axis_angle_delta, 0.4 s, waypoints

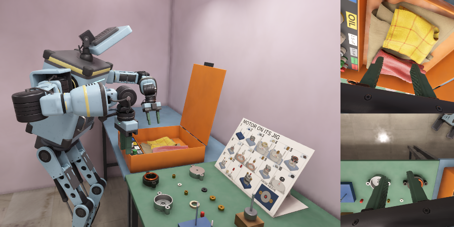R 424 -454 246, 0 -1 -100, -64 77 0, 36. L 443 116 170, 24 -33 -91, 82 57 1, 52. Base. Camera 660 -1285 642, -8 96 -28, 99 10 5

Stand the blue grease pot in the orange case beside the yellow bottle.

right position: 0.0 0.0 0.0
left position: 4.3 14.0 -0.1; rotation: 0.02 0.03 1.00 9.5; gripper: 5.7
base: 0.0 0.0 0.0
